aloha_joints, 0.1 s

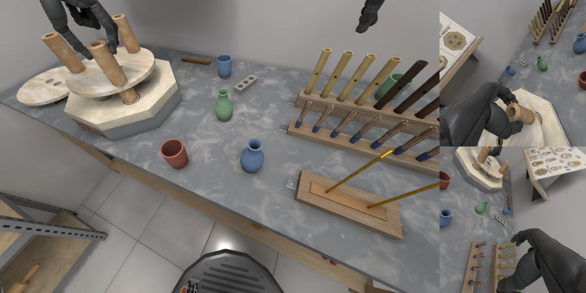R joints 152 49 -91 101 104 -79 7, 535 -177 259, 18 -18 -97, 70 71 0, 83, tips 15 -3 124, 24 96 126, 7 96 126, -10 40 66, -21 39 60. L joints 139 62 -86 81 112 -88 -20, 567 354 212, -1 3 -100, -71 70 3, 32, tips 16 -21 125, 24 -68 126, 6 -68 125, -10 -43 56, -22 -42 51. Torso joints 81. Base. Camera 250 18 360, 54 15 -83, 18 -98 -7
[2.418, 1.090, -1.493, 1.407, 1.947, -1.537, -0.355, 0.34, 0.016, -0.021, 0.125, 0.024, -0.068, 0.126, 0.006, -0.068, 0.125, -0.010, -0.043, 0.056, -0.022, -0.042, 0.051, 2.646, 0.850, -1.586, 1.768, 1.814, -1.377, 0.121, 0.87, 0.015, -0.003, 0.124, 0.024, 0.096, 0.126, 0.007, 0.096, 0.126, -0.010, 0.040, 0.066, -0.021, 0.039, 0.060, 0.081, 0.000, 0.000, 0.000]

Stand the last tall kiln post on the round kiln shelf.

[2.416, 1.092, -1.493, 1.406, 1.947, -1.536, -0.356, 0.34, 0.016, -0.020, 0.125, 0.024, -0.069, 0.126, 0.006, -0.069, 0.125, -0.011, -0.042, 0.056, -0.021, -0.041, 0.051, 2.646, 0.850, -1.586, 1.768, 1.814, -1.376, 0.121, 0.87, 0.015, -0.002, 0.124, 0.024, 0.095, 0.126, 0.006, 0.095, 0.126, -0.010, 0.040, 0.066, -0.021, 0.039, 0.060, 0.081, 0.000, 0.000, 0.000]
